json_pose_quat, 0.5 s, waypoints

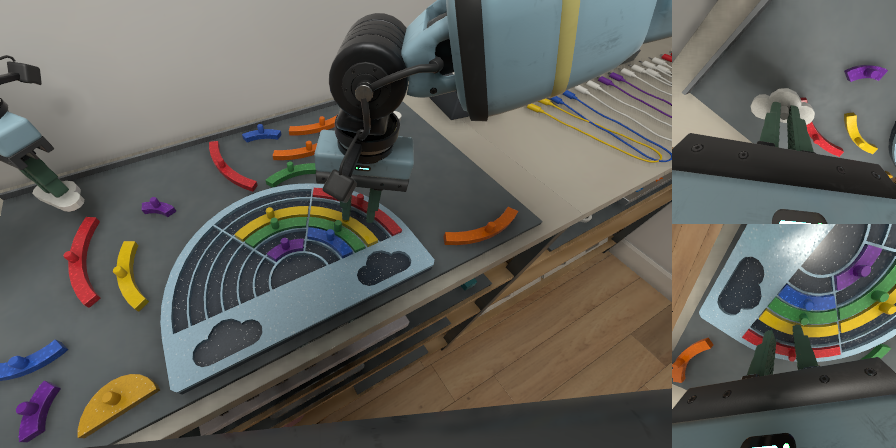R 480 -64 74, 0 0 -100, 22 98 0, 24. L 564 399 82, 1 0 -100, -50 -87 -1, 11. Base. Head -5 53. Camera 197 -6 420, 60 -5 -80, -9 -100 0
{"right": {"position": [0.480, -0.064, 0.074], "rotation": [0.002, 0.111, 0.994, 0.001], "gripper": 0.024}, "left": {"position": [0.564, 0.399, 0.082], "rotation": [0.002, -0.967, 0.256, -0.007], "gripper": 0.011}, "base": [0.000, 0.000, 0.000], "head": [-0.085, 0.919]}

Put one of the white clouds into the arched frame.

{"right": {"position": [0.475, -0.173, 0.073], "rotation": [0.003, -0.030, 1.000, 0.004]}, "left": {"position": [0.443, 0.257, 0.084], "rotation": [-0.002, -0.999, 0.035, -0.001], "gripper": 0.000}}
